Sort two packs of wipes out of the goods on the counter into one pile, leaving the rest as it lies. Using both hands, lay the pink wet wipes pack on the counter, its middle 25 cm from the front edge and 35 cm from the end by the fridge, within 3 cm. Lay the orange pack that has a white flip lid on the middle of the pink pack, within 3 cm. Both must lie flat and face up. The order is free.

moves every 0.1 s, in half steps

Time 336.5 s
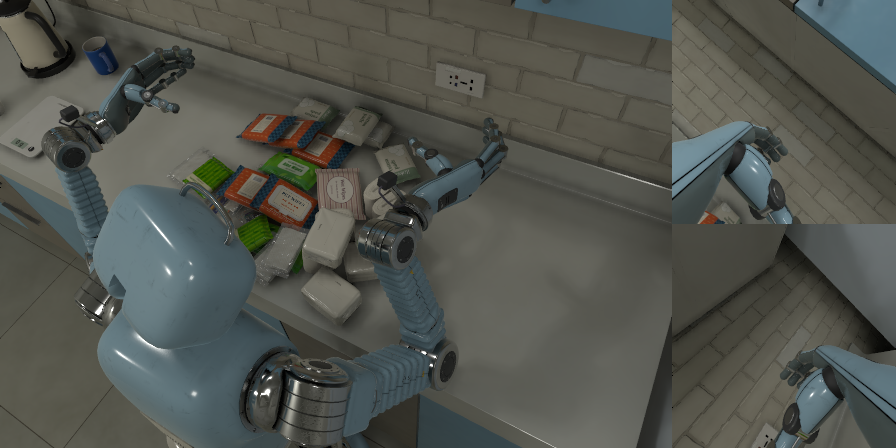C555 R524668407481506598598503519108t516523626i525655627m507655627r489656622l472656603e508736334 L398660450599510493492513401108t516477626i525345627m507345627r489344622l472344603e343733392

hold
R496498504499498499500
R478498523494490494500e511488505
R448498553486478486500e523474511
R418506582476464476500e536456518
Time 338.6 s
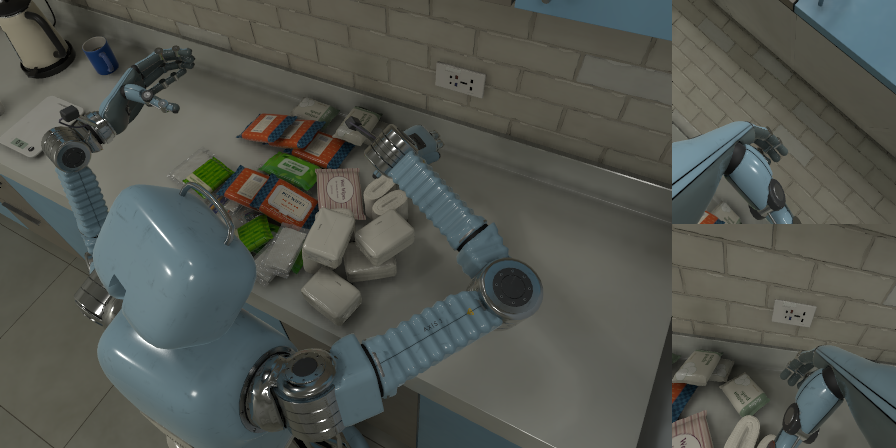C555 R503711434456589516569522569108t516523626i525655627m507655627r489656622l472656603e535682337 L398660450599510493492513401108t516477626i525345627m507345627r489344622l472344603e343733392

L506500500501502501500
L516502501501506504500
L533504504503510506500
L551506505504514510500
L567508506507520515500e519486529
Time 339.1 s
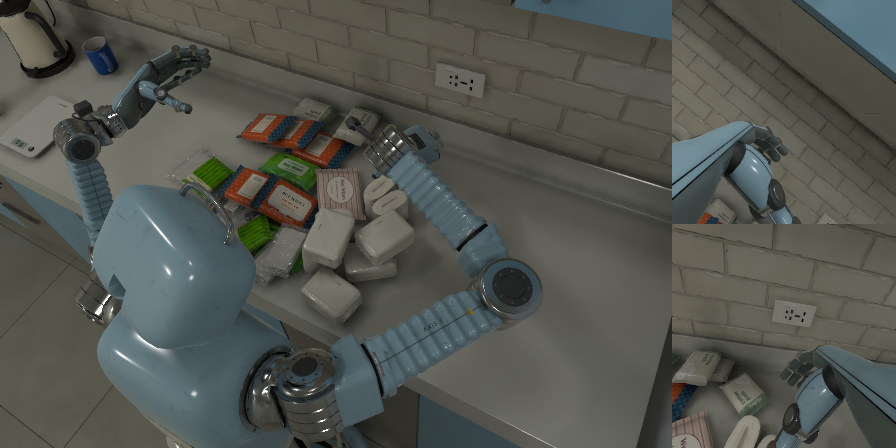C555 R502711434456589516569522569108t516523626i525655627m507655627r489656622l472656603e535682337 L407661451597517484482515403108t516477626i525345627m507345627r489344622l472344603e344731395

L581510503510526518500e525482538
L595514500513530521500
L607518496515532525500
L614524491517534528500
L619532484520538528500
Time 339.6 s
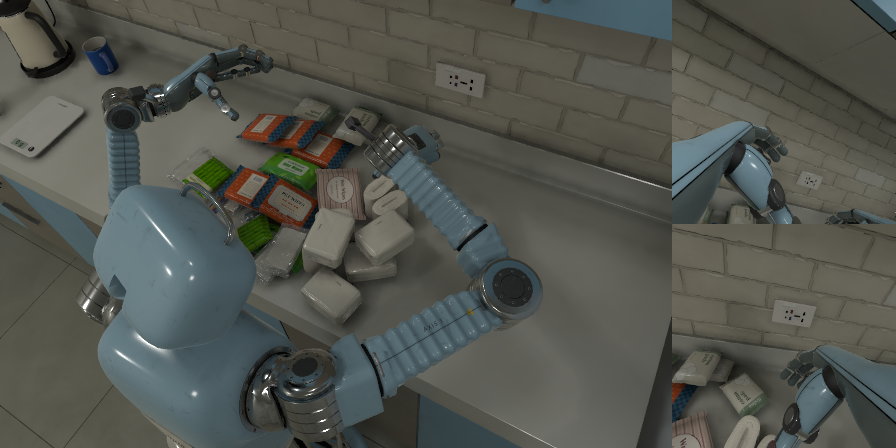C555 R502711434456589516569521569108t516523626i525655627m507655627r489656622l472656603e535682337 L434668449581542460449519416108t516477626i525345627m507345627r489344622l472344603e352724406

L620538480522540529500e535460542
L617546477525540532500e529452542
L609554474526538534500e532448542
L599564476529536534500e533448538
L586568477529536534500e532446533
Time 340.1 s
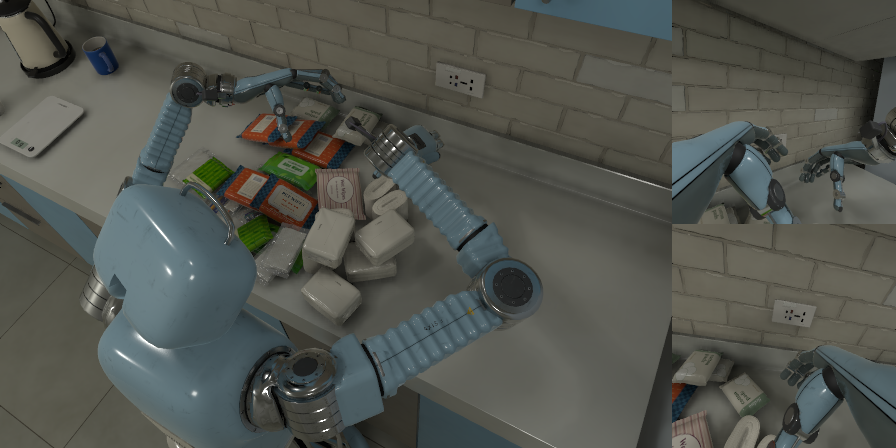C555 R503711435456589516569521569108t516523626i525655627m507655627r489656622l472656603e535682337 L463684442545573449416515447108t516477626i525345627m507345627r489344622l472344603e362711418

L570572482529534534500e529444531
L556576491529532531500e527444526
L541576498527530529500e523446522
L526572505527526529500e523446519
L512568514526522528500e516448515
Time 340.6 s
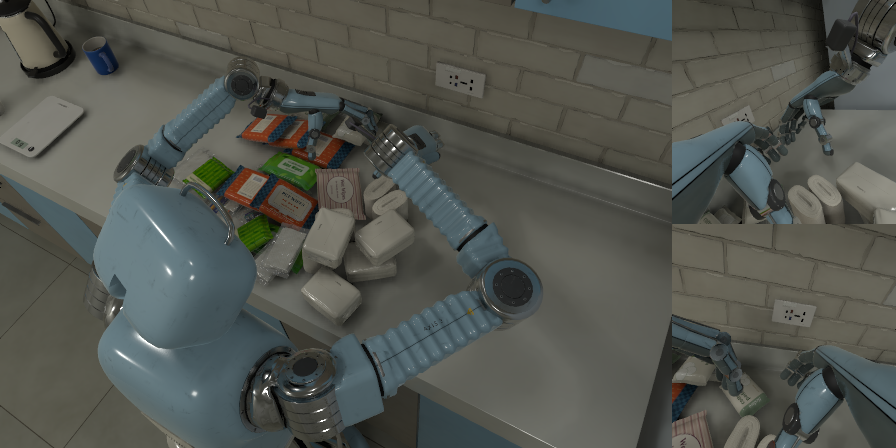C555 R503711435456589516569522569108t516523626i525655627m507655627r489656622l472656603e535682337 L473706441507593463403497476108t516477626i525345627m507345627r489344622l472344603e370696425

L500562520523520525500e513450513
L492554526520518522500e513454510
L486544528517514520500e510460507
L483536526514510517500e509466506
L485528521514508514500e503474503
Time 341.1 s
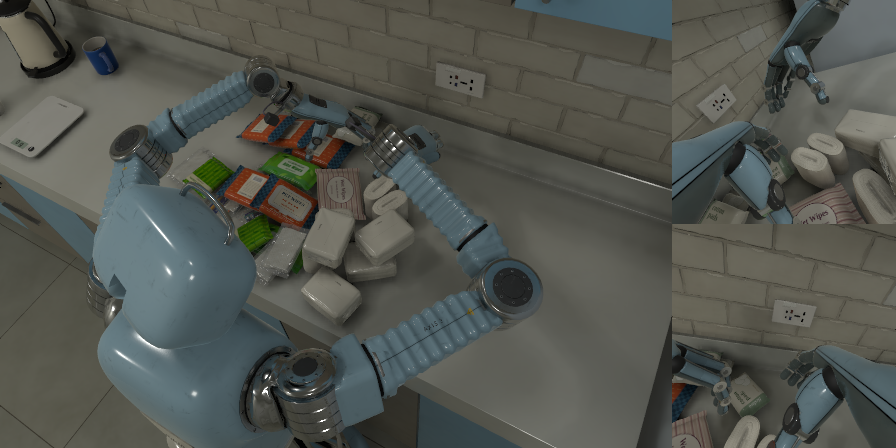C555 R503711435456589516569522569108t516523626i525655627m507655627r489656622l472656603e535682337 L469719449484596479402481489108t516477626i525345627m507345627r489344622l472344603e373685427

L488518519510508510500e506478503
L489512514507504507500e501484501
L493506507504502504500
hold
L500500500
hold
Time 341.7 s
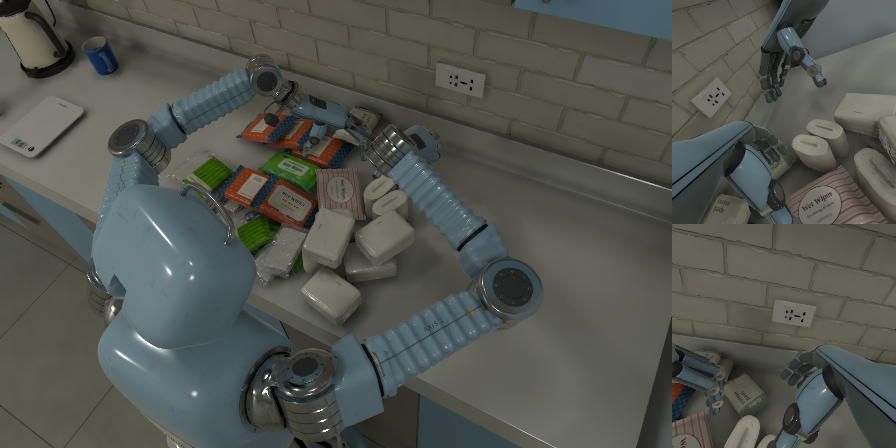C555 R503711434456589516569522569108t516523626i525655627m507655627r489656622l472656603e535682337 L467722452479596484403477491108t516477626i525345627m507345627r489344622l472344603e374682428

hold
L500514500t500495500i500505500m500505500r500505500l500503502
L501532501
L503552506500500497500t500495500i500505500m500505500r500505500l500503502
L502568507t500499500i500501500m500501500r500504500l500502501
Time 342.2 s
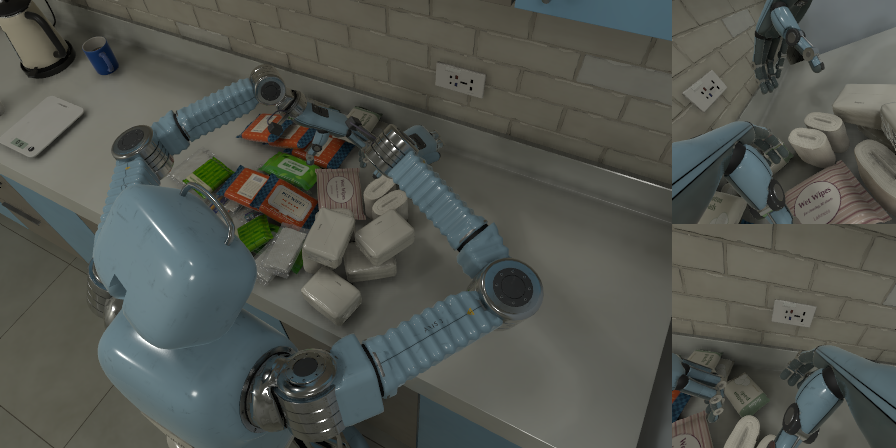C555 R503711434456589516569522569108t516523626i525655627m507655627r489656622l472656603e535682337 L468730453480597484403478491105t516472626i525350627m506350627r489350622l472348605e374685427

L502576507501500496500t500496501i500503501m500502500
L504574507t500497500i500502500m500502500
L503568506t500496501i500503501
L503560503500500503500t500500499i500501499e507520496
L501550501m500501500
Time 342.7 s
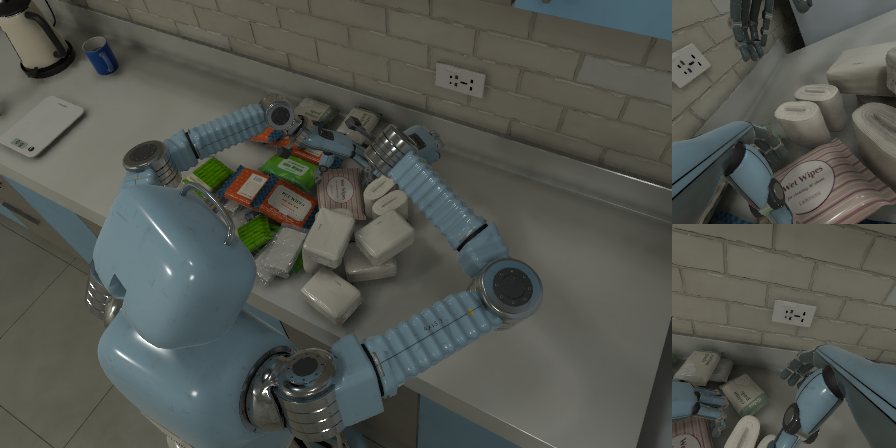C555 R503711435456589516569522569108t516523626i525655627m507655627r489656622l472656603e535682337 L468749455480597484403478491100t516469627i525353628m506352627r489352622l472349606e375695426

L503540500
L499534499501498496500
L493522499503498486500
L490514499503500483500
L493514499501500487500
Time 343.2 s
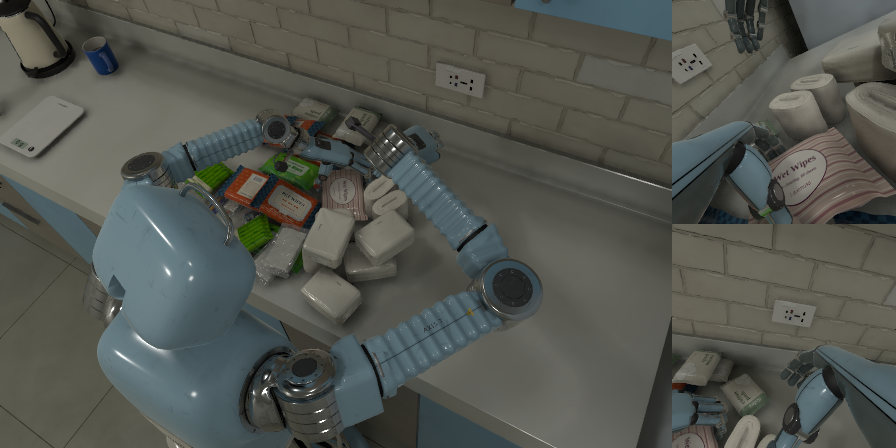C555 R502711434456589516569522569108t516523626i525655627m507655627r489656622l472656603e535682337 L468755455490598485401488490101t516470626i525353627m507352627r489352622l472349606e372701424

L496510499
Lt500499501i500500501
hold
Lm500500502
hold
Lm499500502
Lm499502500r500506500l500506500
